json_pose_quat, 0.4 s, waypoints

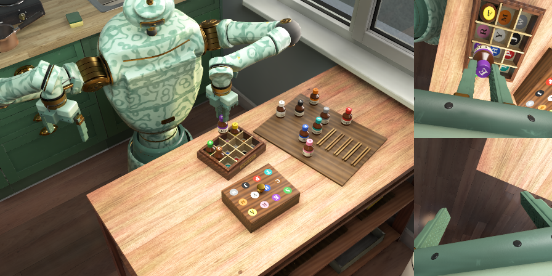R 362 -393 329, -1 1 -100, 74 67 0, 110. L 391 124 177, -1 1 -100, 96 28 0, 21. Base. Camera 1412 -433 1237, -64 31 -71, 47 88 -4
{"right": {"position": [0.362, -0.393, 0.329], "rotation": [0.004, -0.407, -0.913, -0.001], "gripper": 0.110}, "left": {"position": [0.391, 0.124, 0.177], "rotation": [0.006, -0.598, -0.801, -0.003], "gripper": 0.021}, "base": [0.000, 0.000, 0.000]}

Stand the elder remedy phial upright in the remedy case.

{"left": {"position": [0.388, 0.105, 0.168], "rotation": [0.003, -0.598, -0.802, 0.000], "gripper": 0.012}}
